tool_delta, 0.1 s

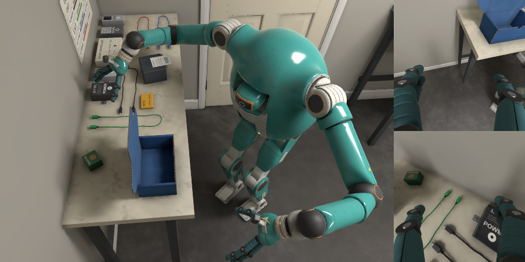R -372 918 950, -57 67 -47, -64 -1 77, 126, tips 0 -75 146, 12 74 147, -12 74 147. L 126 922 344, -73 67 14, 20 1 98, 126, tips 0 75 145, 12 -74 147, -12 -74 147. Base. Camera 1047, 1 78 62, 100 -1 0

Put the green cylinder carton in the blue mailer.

R500500499500500500500t500500500i500500500m500500500 L500501500m500500500 B511508557
